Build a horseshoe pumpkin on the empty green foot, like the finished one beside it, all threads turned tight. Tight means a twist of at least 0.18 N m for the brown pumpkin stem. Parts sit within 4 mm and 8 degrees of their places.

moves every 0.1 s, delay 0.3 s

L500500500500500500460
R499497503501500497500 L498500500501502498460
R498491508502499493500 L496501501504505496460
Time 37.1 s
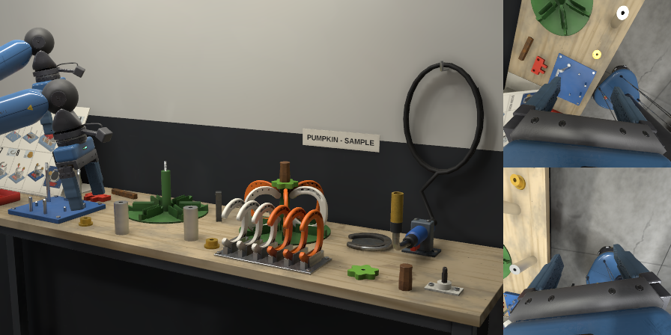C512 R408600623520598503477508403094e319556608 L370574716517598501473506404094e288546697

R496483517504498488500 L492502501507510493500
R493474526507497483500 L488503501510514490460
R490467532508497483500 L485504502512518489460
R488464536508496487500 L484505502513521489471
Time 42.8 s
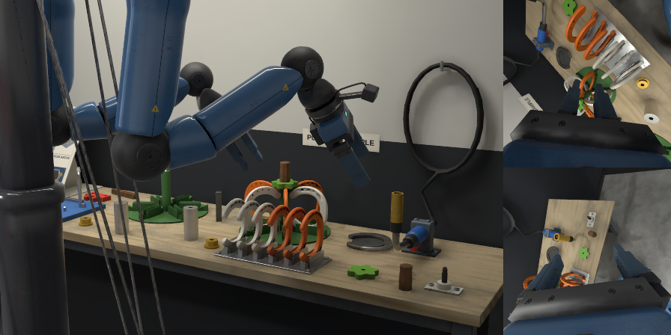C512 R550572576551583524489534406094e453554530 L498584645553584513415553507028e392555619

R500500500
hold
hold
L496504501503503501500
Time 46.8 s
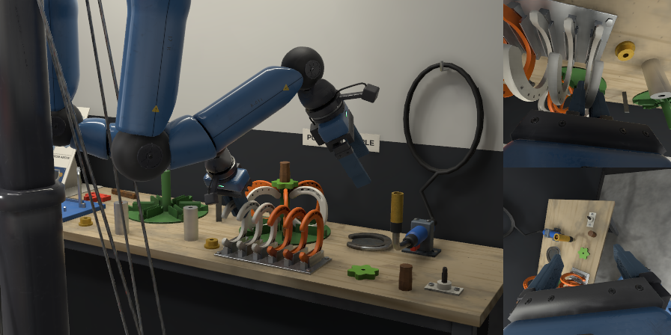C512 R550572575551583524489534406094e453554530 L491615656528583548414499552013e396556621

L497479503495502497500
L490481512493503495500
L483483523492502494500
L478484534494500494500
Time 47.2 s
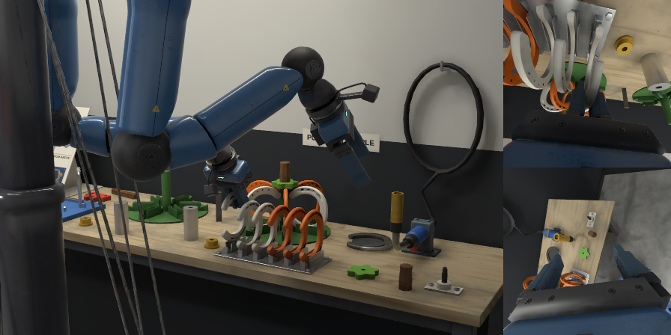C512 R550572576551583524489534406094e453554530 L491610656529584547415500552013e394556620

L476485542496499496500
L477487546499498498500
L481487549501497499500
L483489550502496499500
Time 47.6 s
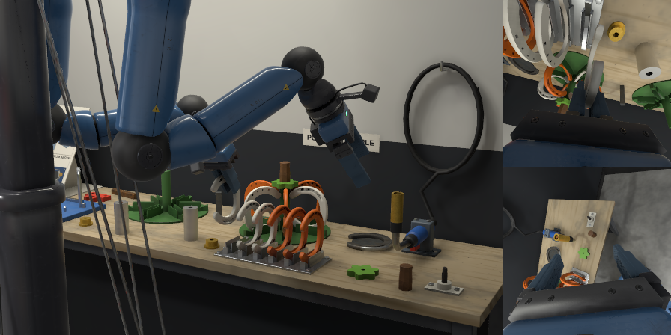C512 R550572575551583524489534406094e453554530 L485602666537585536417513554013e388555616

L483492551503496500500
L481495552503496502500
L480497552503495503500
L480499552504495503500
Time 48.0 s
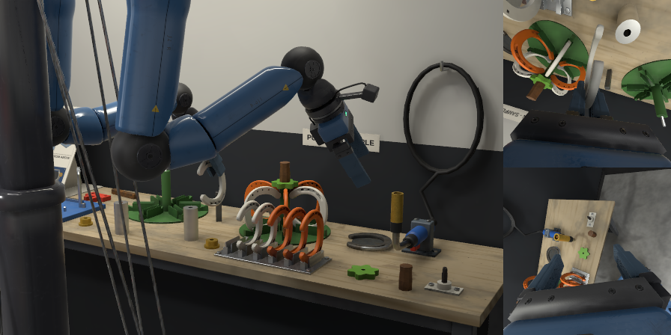C512 R550572575551583524489534406094e453554530 L475597687538585537415516551013e392555613

L481502551504496502500
L483505551503496502500
L485507552502496502500
L486508552502497502500
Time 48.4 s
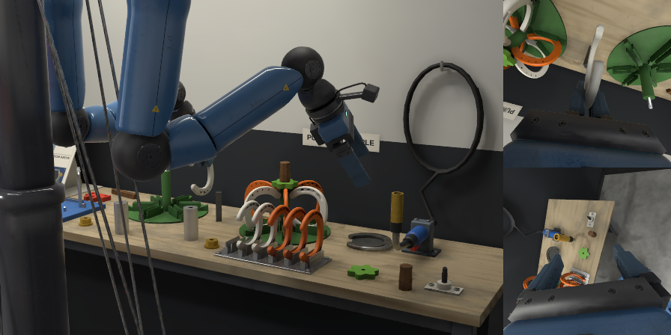C512 R550572576551583524489534406094e453554530 L467596710533584544412511546013e400556620

L486509551
L485510549500500502500
L485510547499502503500
L485510539499504504500
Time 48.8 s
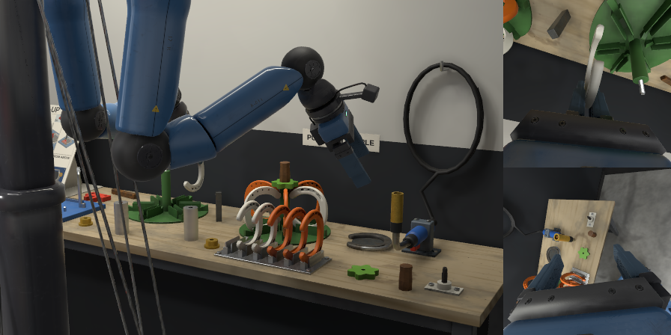C512 R550572575551583524489534406094e453554530 L459599733529583548409507542013e407555633

L487509528498505505500
L492507516498506505500
L496504507498505504500
L498502502499503503500
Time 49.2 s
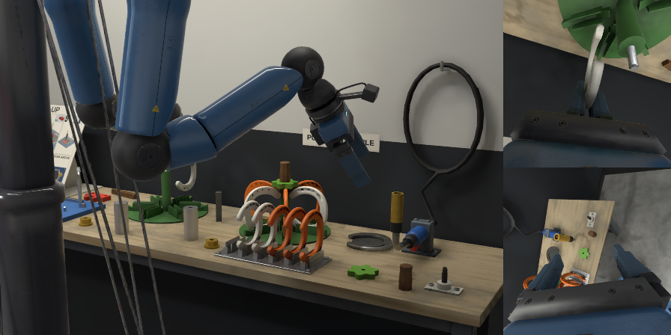C512 R550572576551583524489534406094e453554530 L452604754527584547411504544013e411551650

hold
L500499499500501501500
hold
hold
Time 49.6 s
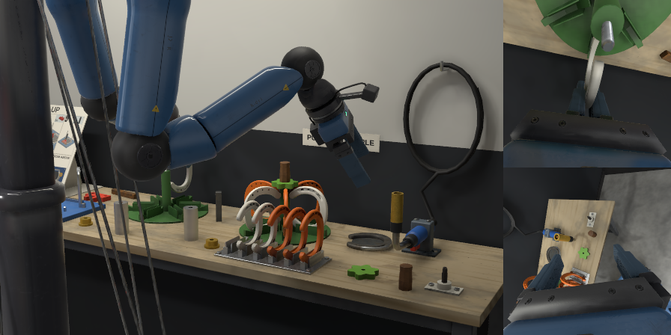C512 R550572576551583524489534406094e453554530 L449607759526587543414501550013e412548657

L500505498
L500512497
L499515497
L499514497
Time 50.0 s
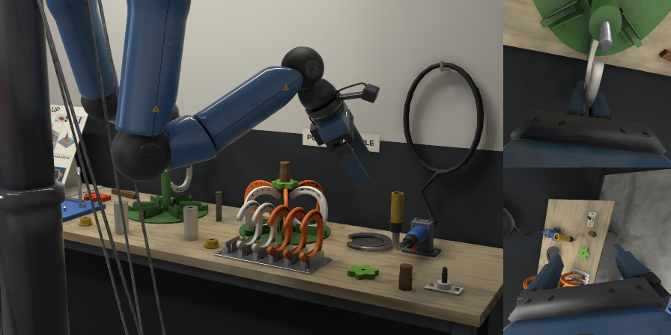C512 R550572576551583524489534406094e453554530 L449607759525587543414499551013e412548657

L499511497
L499507497
L499504498
L499502498
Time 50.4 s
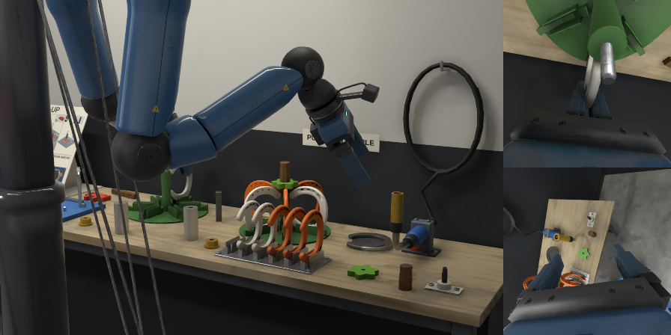C512 R550572576551583524489534406094e453554530 L449614758525587543414500551013e412548657

hold
hold
L500499500500500500500
hold
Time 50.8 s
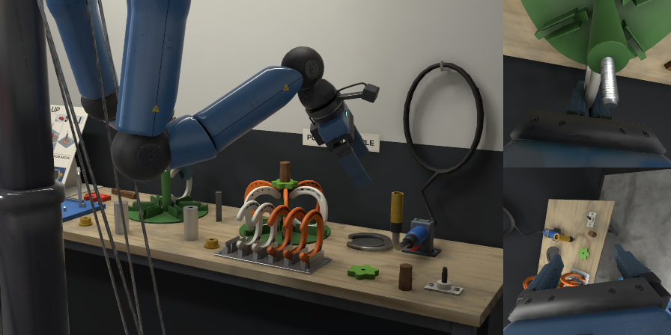C512 R550572575551583524489534406094e453554530 L449616757525587543414499551013e412548657

hold
hold
L500500500500500500515
hold
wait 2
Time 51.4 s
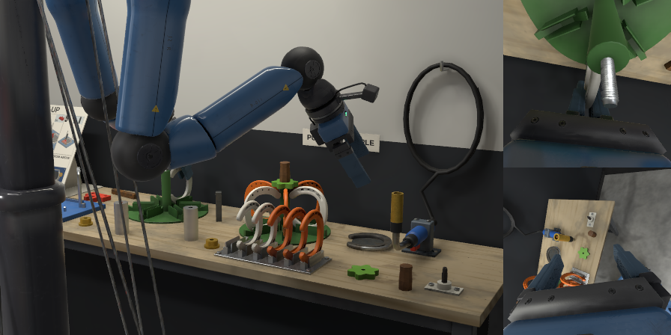C512 R550572575551583524489534406094e453554530 L449616757525587543414500551013e412548657

hold
hold
hold
hold
L497494495
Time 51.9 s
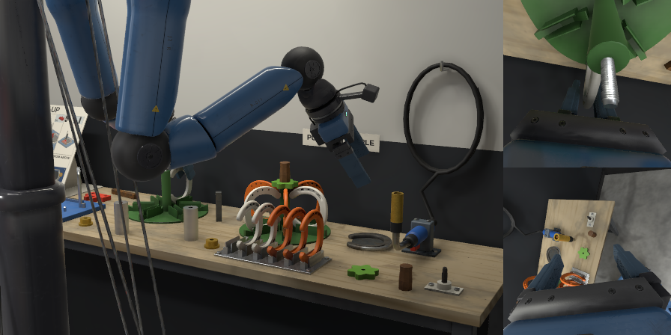C512 R550572576551583524489534406094e453554530 L449616757525587543414500551028e412548657

L494488491
L493483489
L494478489
L495475486501500501500
L496473482503499501500
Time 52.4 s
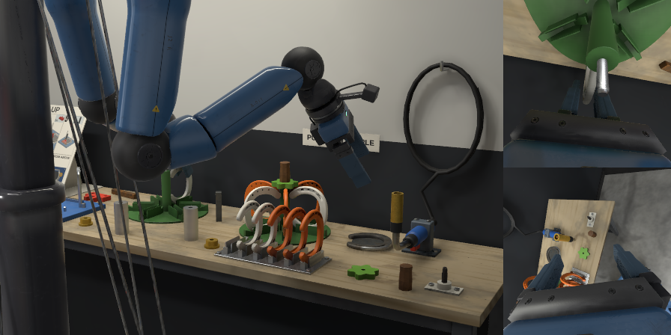C512 R550572576551583524489534406094e453554530 L448612755525587543414500551028e411549654

L502476474504499500500
L509481466504500500500
L516487458502500499500
L520491454501501498500
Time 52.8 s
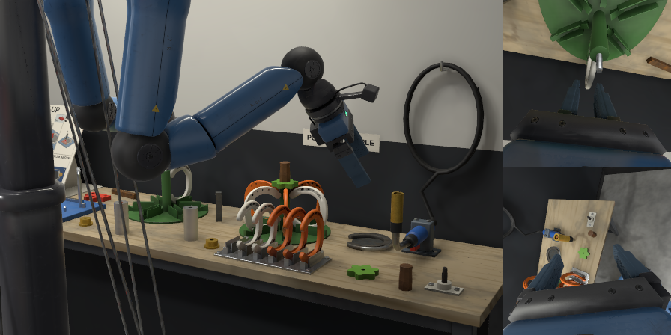C512 R550572576551583524489534406094e453554530 L446601748524585546414497550028e408552646

L522495452500502497500
L523498452498502496500
L524500453497503496500
L524500453497503496500
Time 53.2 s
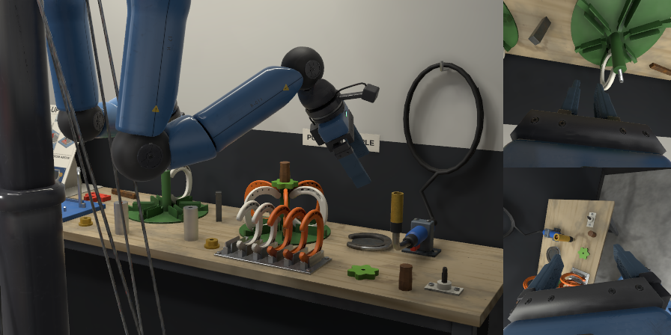C512 R550572575551583524489534406094e453554530 L452596731525584548414497551028e405555630

L524501452496503496500
L524501452495504496500
L524501451495504496500
L524502451495504496500
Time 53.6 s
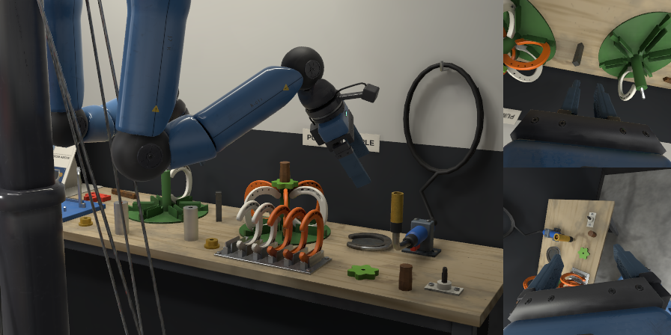C512 R550572576551583524489534406094e453554530 L463595707532584544416504554028e399556618

L524502452495504496500
L524502452495503496500
L524502452496503497500
L524502452497503498500
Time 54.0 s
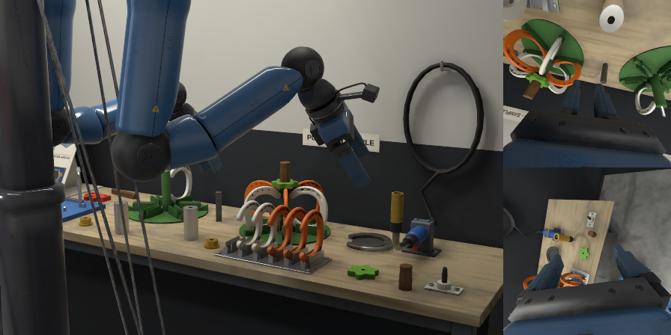C512 R550572575551583524489534406094e453554530 L472596688538584537419511558028e392555612

L524503452
L525505453499500500500
L524507456501498502500
L521508460504496504500
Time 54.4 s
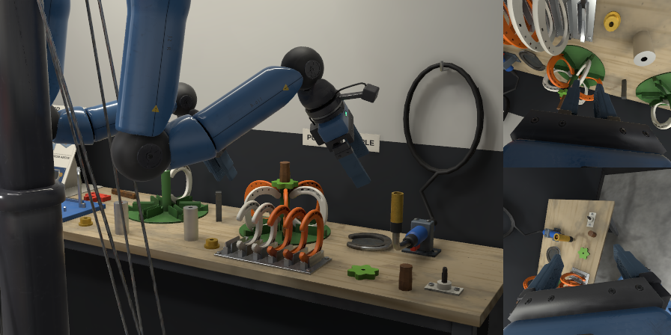C512 R550572575551583524489534406094e453554530 L483596667543585531422518560028e386554614

L517510471507495506500
L511511483508494507500
L506508493507495505500
L502504499505497503500
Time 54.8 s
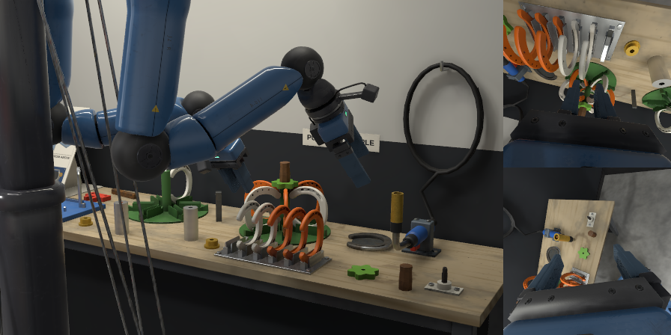C512 R550572575551583524489534406094e453554530 L493599646538585537419512557028e390555620

L500502501
L500501501501499501500
hold
hold
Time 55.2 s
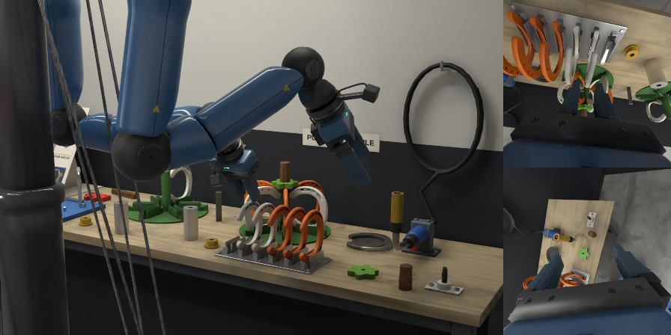C512 R550572575551583524489534406094e453554530 L496602643530583547415501552028e398556621

hold
L502507504
L504515509500500501500
L506521512
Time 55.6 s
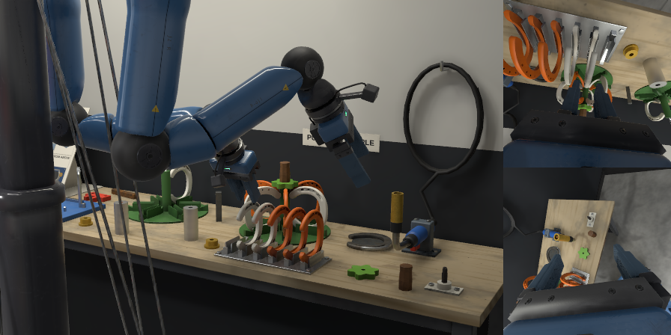C512 R550572575551583524489534406094e453554530 L496603643529583548414500552028e399556621

L507523514
L506520512
L505515508
L503507504
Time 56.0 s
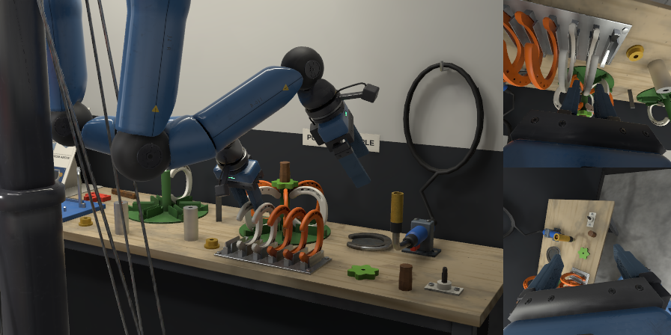C512 R550572575551583524489534406094e453554530 L498610648528583548414499552028e401556621

hold
L499500500
hold
L500500500500500500472
